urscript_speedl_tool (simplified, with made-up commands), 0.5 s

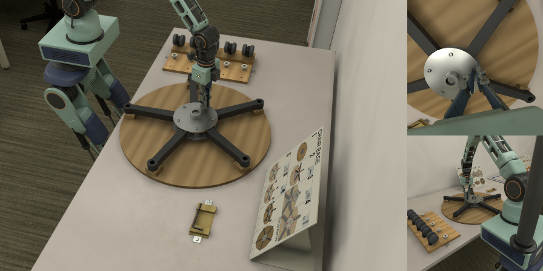R 21 1038 1238, 0 100 1, 56 -1 83, 7. Base. Camera 1116, 1 70 71, 100 -1 0

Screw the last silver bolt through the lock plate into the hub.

speedl(in_tool([-0.001, 0.001, 0.001, 0.00, -0.01, 2.09]), a=5)
rq_move(255)
set_base([0.000, 0.000, 0.000])
